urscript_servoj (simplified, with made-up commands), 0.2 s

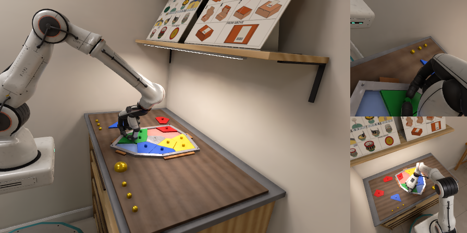R joints 11 24 104 5 93 -165, 505 27 23, -1 3 -100, -37 93 3, 2, tips 25 48 155, 26 79 156, 9 64 89, -15 61 80, -31 60 73. Torso joints 462. Base. Camera 254 -886 482, 46 83 -33, 89 -45 9
servoj([0.1868, 0.4129, 1.8195, 0.0908, 1.6212, -2.8723])
rq_move(252)
set_thumb([0.025, 0.048, 0.155])
set_index([0.026, 0.079, 0.156])
set_middle([0.009, 0.064, 0.089])
set_ring([-0.015, 0.061, 0.080])
set_little([-0.031, 0.060, 0.073])
set_torso([0.462])
set_base([0.000, 0.000, 0.0000])

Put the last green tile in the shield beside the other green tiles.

servoj([0.1871, 0.4107, 1.8193, 0.0900, 1.6244, -2.8730])
rq_move(250)
set_thumb([0.025, 0.047, 0.155])
set_index([0.026, 0.080, 0.156])
set_ring([-0.015, 0.062, 0.079])
set_little([-0.030, 0.060, 0.073])
set_base([0.000, 0.000, -0.0001])
